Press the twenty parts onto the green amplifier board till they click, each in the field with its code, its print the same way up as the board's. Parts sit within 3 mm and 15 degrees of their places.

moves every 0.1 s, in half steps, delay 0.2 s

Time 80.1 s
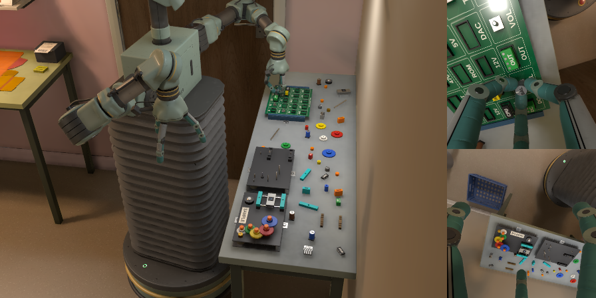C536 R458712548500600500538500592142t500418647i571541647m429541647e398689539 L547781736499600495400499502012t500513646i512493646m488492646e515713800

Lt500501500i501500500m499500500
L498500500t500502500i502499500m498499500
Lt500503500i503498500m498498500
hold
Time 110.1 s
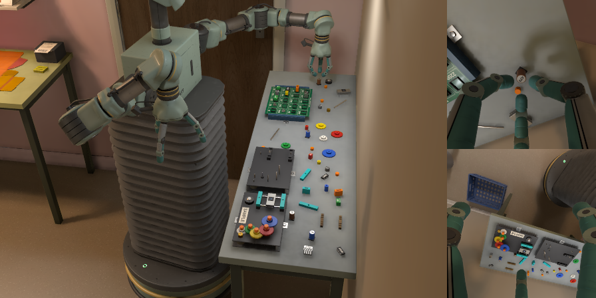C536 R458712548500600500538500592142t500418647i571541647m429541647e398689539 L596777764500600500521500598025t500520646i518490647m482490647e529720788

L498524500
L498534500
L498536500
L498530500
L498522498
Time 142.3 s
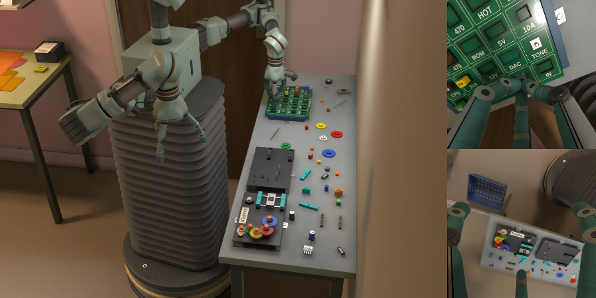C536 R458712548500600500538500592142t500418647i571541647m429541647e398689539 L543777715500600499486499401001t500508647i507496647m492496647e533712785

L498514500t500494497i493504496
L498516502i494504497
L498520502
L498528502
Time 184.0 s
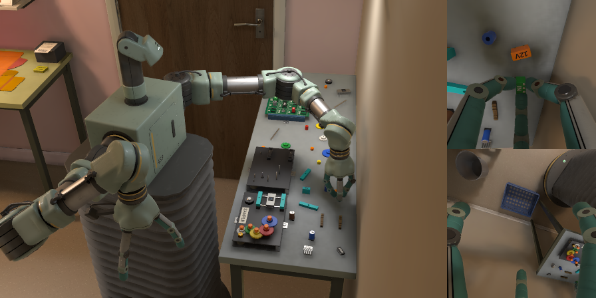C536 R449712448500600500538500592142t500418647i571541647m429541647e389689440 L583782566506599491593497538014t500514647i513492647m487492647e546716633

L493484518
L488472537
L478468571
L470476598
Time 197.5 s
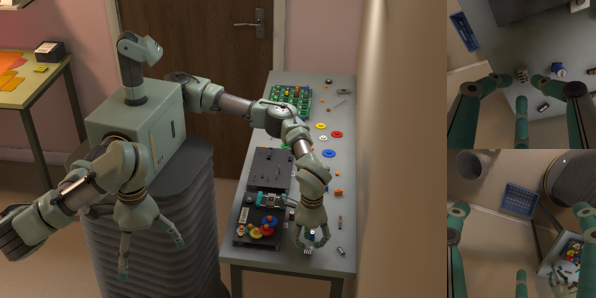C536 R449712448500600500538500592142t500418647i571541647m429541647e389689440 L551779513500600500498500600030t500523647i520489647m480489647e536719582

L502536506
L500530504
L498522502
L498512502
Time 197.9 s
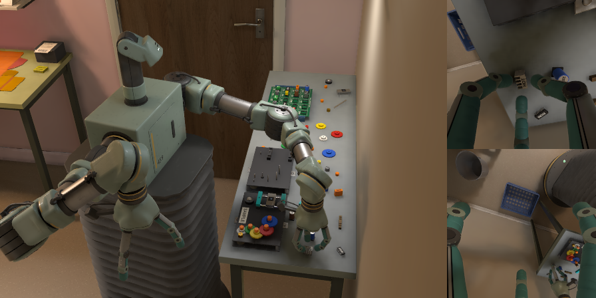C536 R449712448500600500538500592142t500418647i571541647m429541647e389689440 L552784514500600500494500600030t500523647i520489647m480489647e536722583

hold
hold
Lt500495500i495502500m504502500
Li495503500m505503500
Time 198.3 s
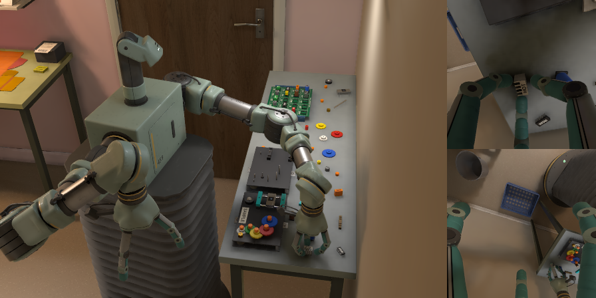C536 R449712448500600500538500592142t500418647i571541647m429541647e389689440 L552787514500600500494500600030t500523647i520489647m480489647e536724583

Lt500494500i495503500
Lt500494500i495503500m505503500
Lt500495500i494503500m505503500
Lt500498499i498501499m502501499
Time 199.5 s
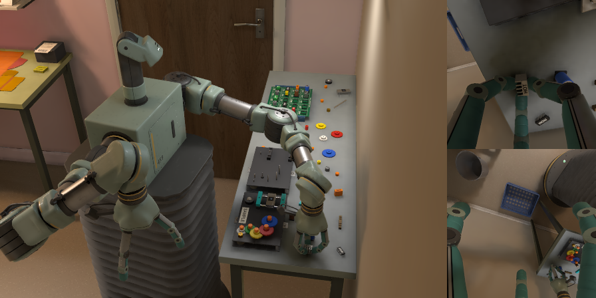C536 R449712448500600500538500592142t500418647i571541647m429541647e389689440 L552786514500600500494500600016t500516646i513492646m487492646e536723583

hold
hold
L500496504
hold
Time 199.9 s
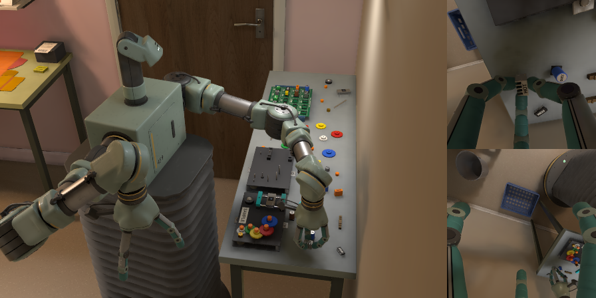C536 R449712448500600500538500592142t500418647i571541647m429541647e389689440 L552781514500600500494500600016t500516646i513492647m487492646e536720583

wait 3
L498496506
hold
Li494506497m504504498
hold
hold
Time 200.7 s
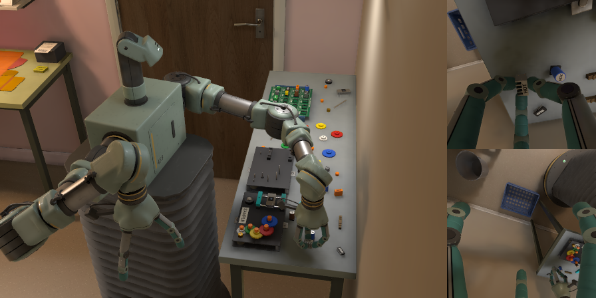C536 R449712448500600500538500592142t500418647i571541647m429541647e389689440 L552781514500600500494500600016t500516646i513492647m487492646e536720583

L501484520500494500500
L503472542500486500500t500496499i496504498m502502499
L507470579500478500500
L510478607498472500500t500495498
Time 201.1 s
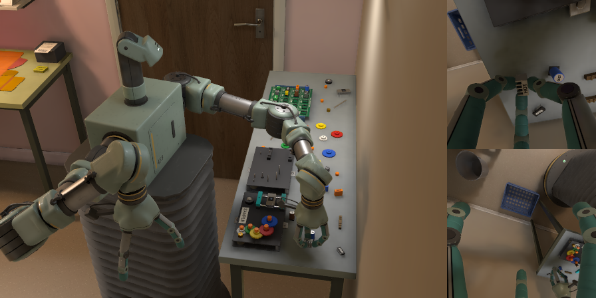C536 R449712448500600500538500592142t500418647i571541647m429541647e389689440 L552780515500600500493500600016t500516646i514492647m487493646e537720584

L512486629498468500500i496504497
L513492641500466502500
L513494645500466502500
L513494645500466502500
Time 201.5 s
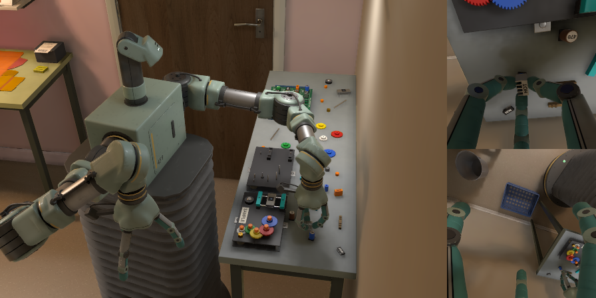C536 R449712448500600500538500592142t500418647i571541647m429541647e389689440 L554777532500600499477501597016t500516647i514492647m486492646e543719600

L513494645500466500500
L513494645500466500500
L515494645500466500500
L515494645500466502500
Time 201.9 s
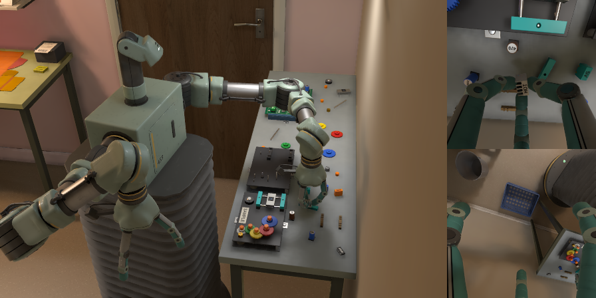C536 R449712448500600500538500592142t500418647i571541647m429541647e389689440 L556776555500600499459501591016t500516647i514492646m486492646e546720623

L515494645502464502500
L513494645502464502500
L513494643500464500500
L513494645500466500500i496504498m501503499
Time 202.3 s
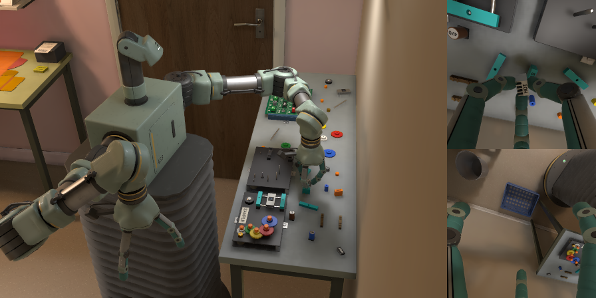C536 R449712448500600500538500592142t500418647i571541647m429541647e389689440 L559775579500600499441501581016t500516647i514492646m486492646e544721646

L515494645500466500500
L515494645500466500500
L515496645500466502500
L515494643500466500500
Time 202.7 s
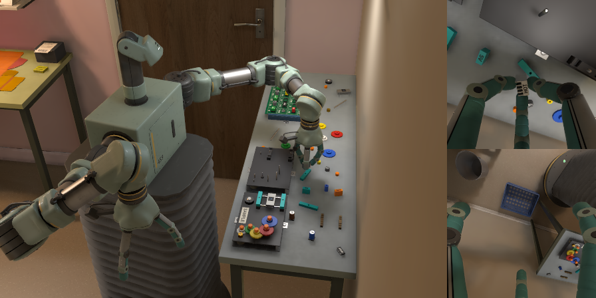C536 R449712449500600500538500592142t500418647i571541647m429541647e389689440 L562775603500600499426501568017t500516647i514492647m486493647e536721666

L515494643502466500500
L513494643502464500500
L513494643502464500500
L513494643500466500500
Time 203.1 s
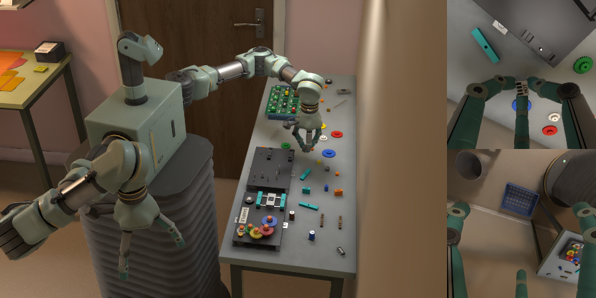C536 R449712449500600500538500592142t500418647i571541647m429541647e389689440 L565774626500600499415500552017t500516647i514492647m486493647e525720683

L515494645500466500500
L513494645500466500500
L513494643500466500500
L513492643500466500500
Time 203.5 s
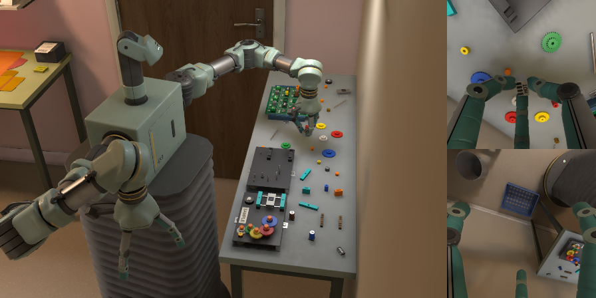C536 R449712449500600500538500592142t500418647i571541647m429541647e389689440 L567774650500600499406500534017t500516647i514492647m486493647e514718694

L513494643500466500500
L513494643500464500500
L513494643502464500500
L513494641502464500500
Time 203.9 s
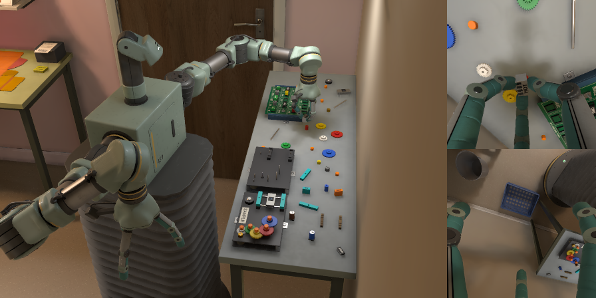C536 R449712449500600500538500592142t500418647i571541647m429541647e389689440 L570773673500600498401500515017t500516647i514492647m486493647e506716701

L514496637502466500500
L512500629500468500500
L510512607500472500500
L505524580502478500500t500494497i496505498m503502498
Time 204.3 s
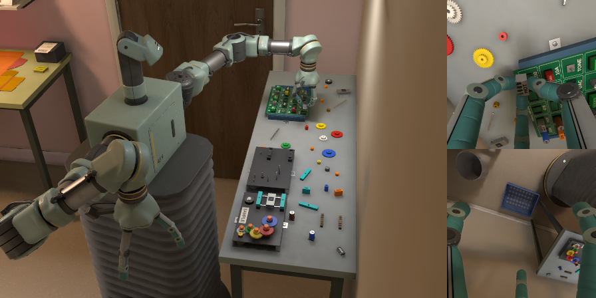C536 R449712449500600500538500592142t500418647i571541647m429541647e389689440 L572773696499600498400499495017t500516647i514492647m486493647e502715703

L503534548502484500500i495505497m504503497
L501536522502490500500t500495498i496504498m503502499
L500526506m502502499
hold
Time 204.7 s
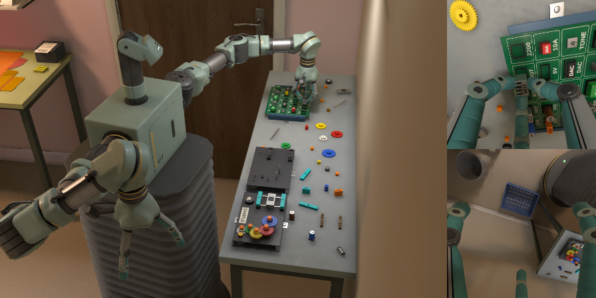C536 R449712449500600500538500592142t500418647i571541647m429541647e389689440 L574777709499600498402499483016t500516646i514492647m486493646e504716702

hold
L496498500
hold
hold
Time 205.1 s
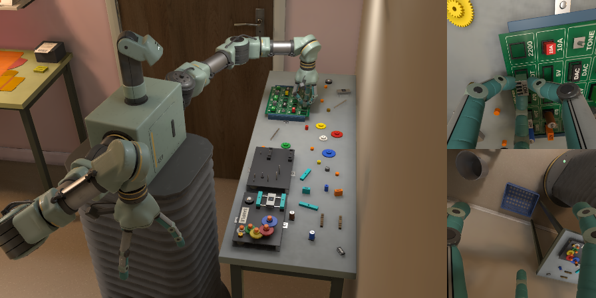C536 R449712449500600500538500592142t500418647i571541647m429541647e389689440 L574780710499600499402499481017t500516647i514492647m486492646e505717701

L498500498
L498504498498500500500
L498506498
L498504498
L498504498
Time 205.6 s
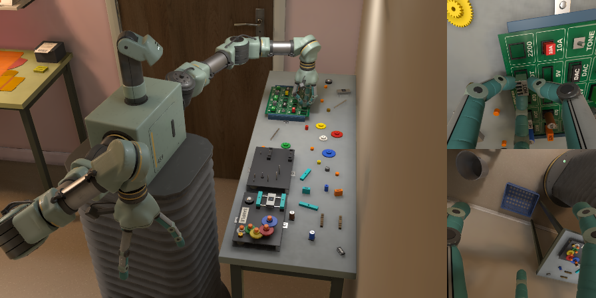C536 R449712449500600500538500592142t500418647i571541647m429541647e389689440 L574780709499600498402499481016t500516647i514492647m486492646e505717701

hold
hold
L496498500
L496498500
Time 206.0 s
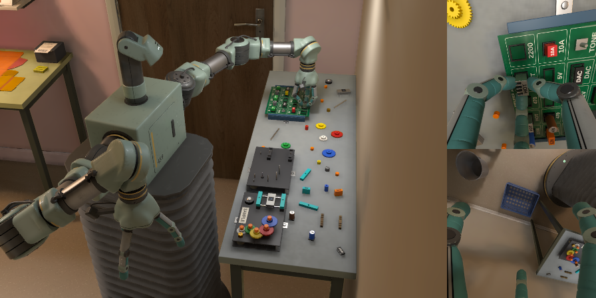C536 R449712449500600500538500592142t500418647i571541647m429541647e389689440 L574782709499600498402499481016t500516647i514492647m486492646e505717701

hold
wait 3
L498498498
L496496496
hold
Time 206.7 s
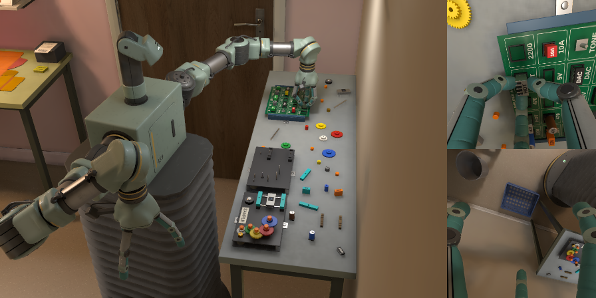C536 R449712449500600500538500592142t500418647i571541647m429541647e389689440 L574782709499600498402499481016t500516647i514492647m486492646e505717701

hold
hold
L498490498t500494497i495505497m503504498
L498484498i494506497m504504498
Lt500493497
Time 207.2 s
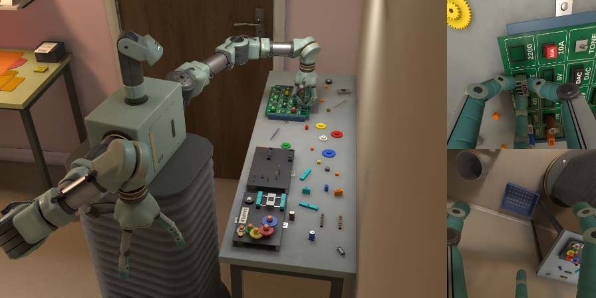C536 R449712449500600500538500592142t500418647i571541647m429541647e389689440 L574782709499600498402499481017t500516646i514492647m486492646e504717702

Lt500496498i496505498m502502499
hold
hold
L498498504t500495498
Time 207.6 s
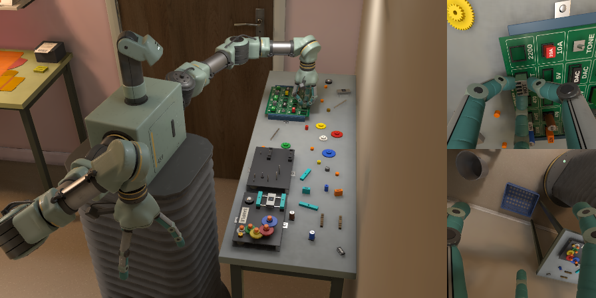C536 R449712449500600500538500592142t500418647i571541647m429541647e389689440 L574780709499600498402499481016t500516646i514492647m486493646e504717702

L498498506498502498500
hold
hold
hold
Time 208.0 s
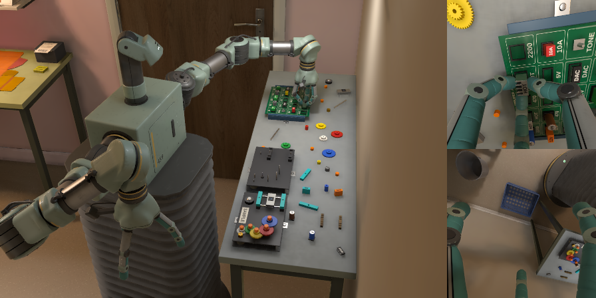C536 R449712449500600500538500592142t500418647i571541647m429541647e389689440 L574780709499600497402499482016t500516646i514492647m486493646e504717702

L498498500498500500500
L498500500496498500500
L498502500
L498504500
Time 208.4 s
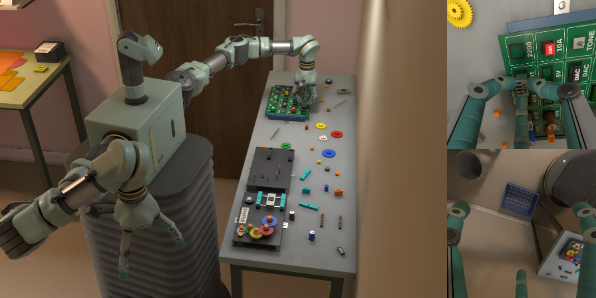C536 R449712449500600500538500592142t500418647i571541647m429541647e389689440 L574780710500600496402499482016t500516646i514492647m486493646e504717702

L498504500
L498504500
hold
hold
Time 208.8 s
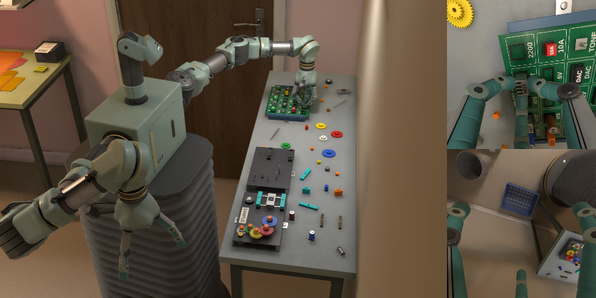C536 R449712449500600500538500592142t500418647i571541647m429541647e389689440 L574781710500600495402499481016t500516646i514492647m486493646e504717702

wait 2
Lt500497499i498502499m500501500
Lt500501500i499500500m501500500
Lt500502500i501499500m499499500
Lt500503500i503499500m497499500
Li503499500m497498500
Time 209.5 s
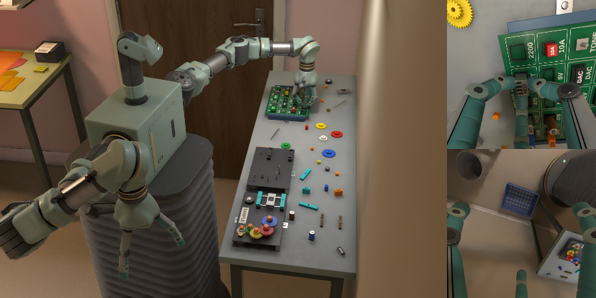C536 R449712449500600500538500592142t500418647i571541647m429541647e389689440 L574782710500600495402499481018t500517647i514492647m486492646e504717701

Lt500502500
Lt500501500i502499500
Lm499499500
L498492500
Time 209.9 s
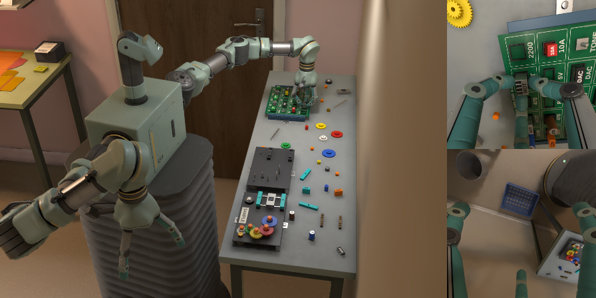C536 R449712449500600500538500592142t500418647i571541647m429541647e389689440 L574782710500600495402499481023t500520647i517491647m483490646e504717701

L498482500
L498472500t500498499i495502498m503502499
L496468500t500494498i491505496m507504497
L496472498t500495500i495503500m504502500
L496480498502500500500m502501501
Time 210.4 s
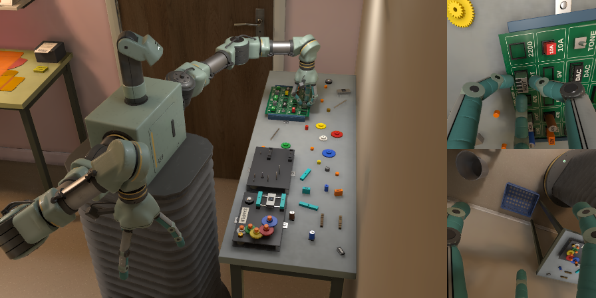C536 R449712449500600500538500592142t500418647i571541647m429541647e389689440 L574780710500600495402499481024t500520646i518490647m483490646e504717701

L496486496t500498501i499501502m501501502
L496490496504500500500t500496501i496502501m503502501
L496492494t500496500i495502500m504502500
L496496496504500498500t500495500i495503500m505503500
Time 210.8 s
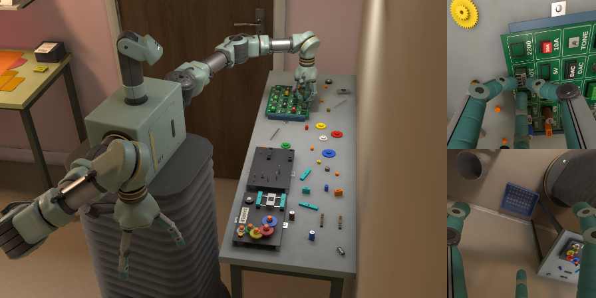C536 R449712449500600500538500592142t500418647i571541647m429541647e389689440 L574777710500600496402499481014t500515646i512493647m487492646e504716702

L496498496504500498500t500495500i494503500m505503500
L496502496504500500500t500495500m505503500
L496504496504500500500t500495500i496502499m505503500
L498508498t500496498i494504496m505503497
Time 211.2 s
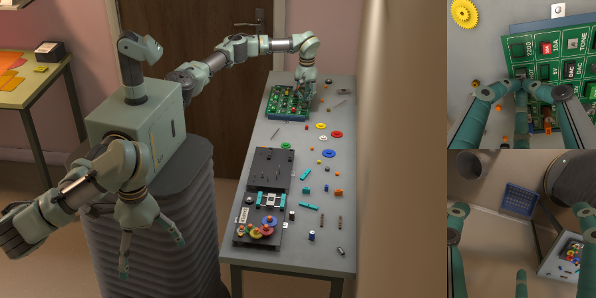C536 R449712449500600500538500592142t500418647i571541647m429541647e389689440 L573776709500600498402500481003t500509647i507496647m492495647e503716702

L498510498t500495497i492505495m507504496
L498514500t500495497i493504496
L498518500
L496522498t500493497i491505495m508504496
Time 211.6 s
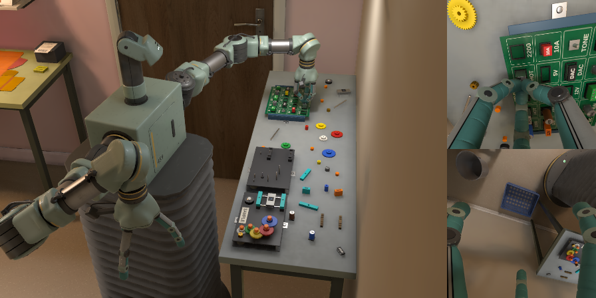C536 R449712449500600500538500592142t500418647i571541647m429541647e389689440 L573778709500600500402500481000t500508647i506497648m493496647e503716702

L498528498i490506495m509505496
L498532500t500493497
L498534500
hold
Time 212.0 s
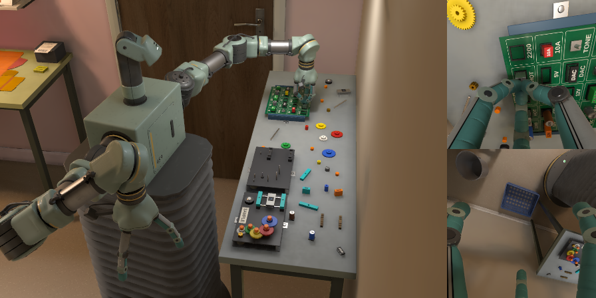C536 R448712448500600500538500592142t500418647i571541647m429541647e389689440 L573778709501600500402501481000t500507647i506496647m494496647e503716702

hold
hold
L500514500
L500492500498502504500i491506495
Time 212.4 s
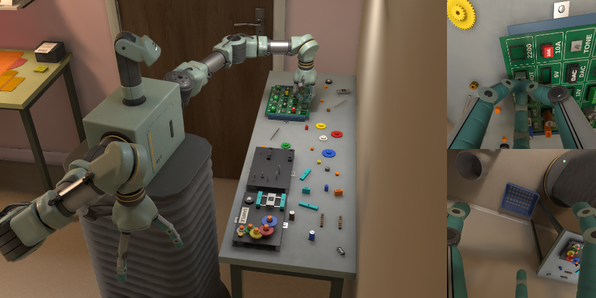C536 R448712448500600500538500592142t500418647i571541647m429541647e389689440 L573778709502600500402502481000t500507647i506496648m494496647e503716702

L498468498498506504500t500498498i496503496m504503497
L499446490498514500500t500506499i504498498m496498499
L495438456500524498500t500511500i510494499m490494499
L493450413500536496500t500511500i510494500
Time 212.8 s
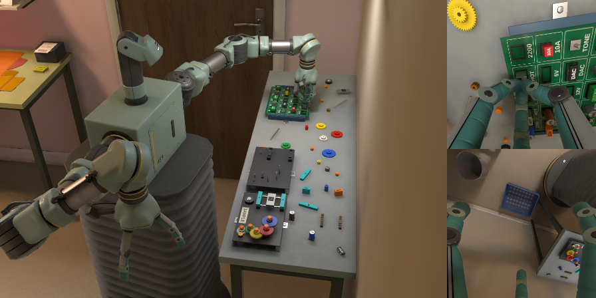C536 R449712449500600500538500592142t500418647i571541647m429541647e389689440 L574777708500600499402500483000t500508647i506497647m493497647e503716702

L491472379500544498500
L494488363500548498500
L497498358500548498500e521502489
L497502356500550496500e527502484
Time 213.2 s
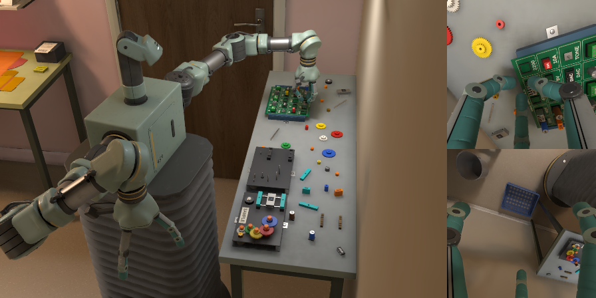C536 R448712449500600500538500592142t500418647i571541647m429541647e389689440 L573769695501600500400501502021t500519646i516491647m484491646e502715703

L495502355498550496500e537502478
L493502353500550498500
L493502355500550498500
L495500355500550496500
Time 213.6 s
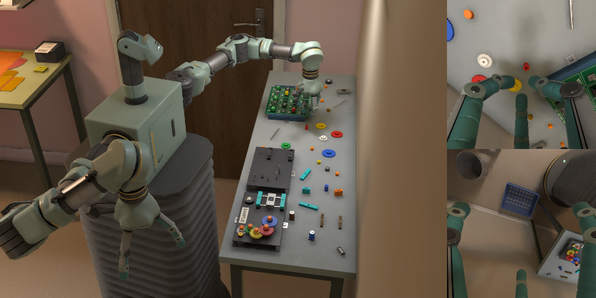C536 R449712449500600500538500592142t500418647i571541647m429541647e389689440 L573770671503600499405503530023t500519646i517490647m484491646e506715701

L495500355500550496500
L495500355500550496500
L495502355500550496500
L495502355500548496500
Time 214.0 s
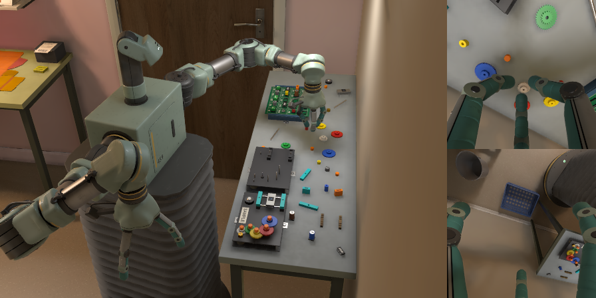C536 R449712449500600500538500592142t500418647i571541647m429541647e389689440 L572771647505600499417504556023t500519646i517490647m484491646e514717694

L495502355502548496500
L495502357502550496500
L495502357502550496500e568498404
L495502357502550496500e564496398
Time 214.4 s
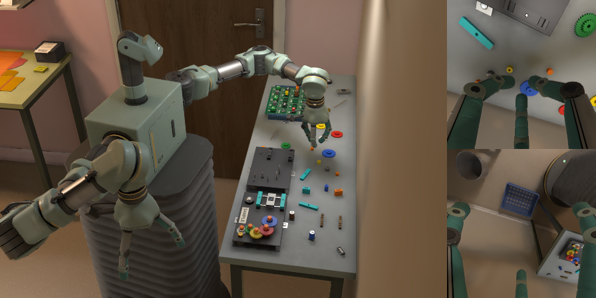C536 R449712449500600500538500592142t500418647i571541647m429541647e389689440 L572771621506600499439505579023t500519646i517490647m484491646e528719679

L495500355502548496500e561498390
L495500357502550496500
L495500357502550496500
L495502357502550496500
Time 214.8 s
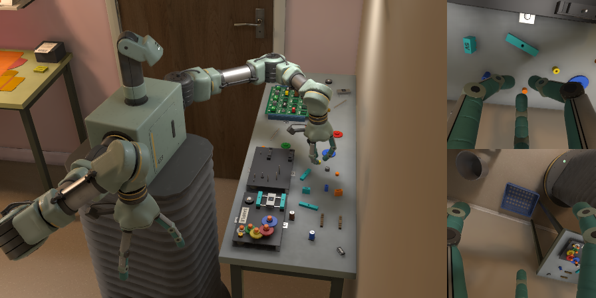C536 R449712449500600500538500592142t500418647i571541647m429541647e389689440 L571772600508600498460505592023t500519646i517490647m484491646e536719667

L495502357502550496500
L495502357504548496500
L495500357504548496500
L495500357504548494500
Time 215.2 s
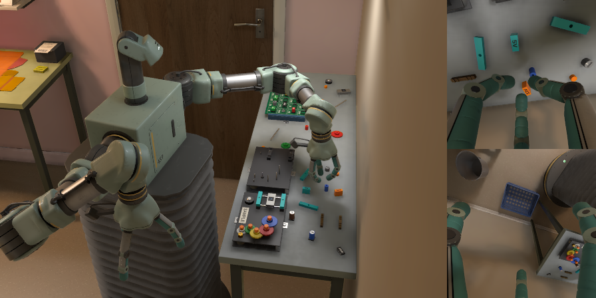C536 R449712448500600500538500592142t500418647i571541647m429541647e389689440 L571773576509600498488503599023t500519646i517490647m484491646e543719647

L495500357502550494500
L495502359502550494500
L497502360504550496500
L497502360504550494500
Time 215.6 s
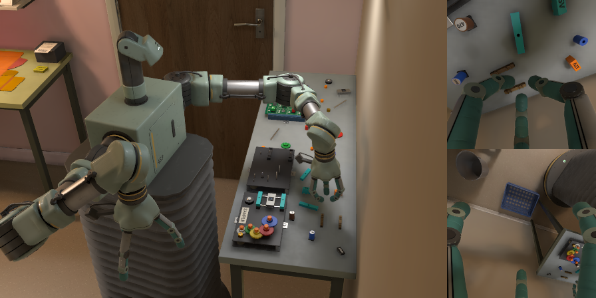C536 R449712448500600500538500592142t500418647i571541647m429541647e389689440 L570773552511599498516501599023t500519646i517490647m484491646e546717625

L496500362504548494500
L498502368504546494500
L505508384504542496500
L514518405502536496500
